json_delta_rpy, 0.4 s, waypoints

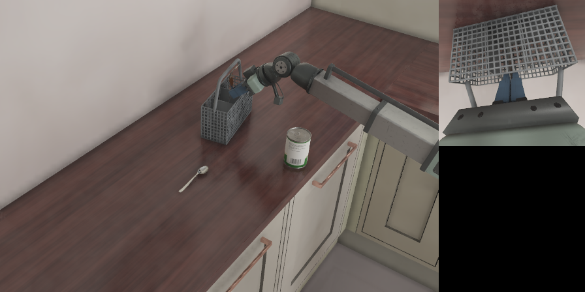R 893 -504 133, 70 -28 -66, 36 93 -2, 7. Camera 864 998 1065, 4 -79 -61, -100 -7 2

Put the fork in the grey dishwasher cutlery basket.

{"arm": {"position": {"x": 0.1, "y": -0.1, "z": 0.0}, "grip": 0.33}}
